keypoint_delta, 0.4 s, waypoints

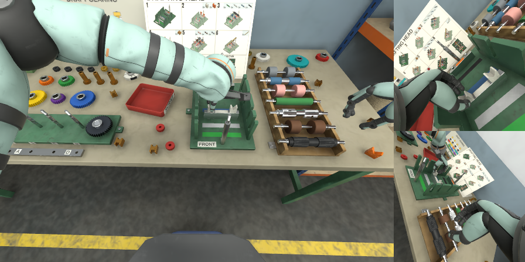R 349 271 215, 0 100 1, -42 -1 91, 22, tips 13 22 104, 18 57 105, 3 56 105. L 48 384 364, 2 100 -1, 1 -1 -100, 22, tips 13 -22 105, 17 -56 105, 3 -56 105. Base. Head 0 42. Camera 459, 0 83 56, 100 0 0

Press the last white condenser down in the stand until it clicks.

R500500500498500503502500495t500500500m500500500 L499501513497500503499499503t500500500i500500500m500500500 E500499
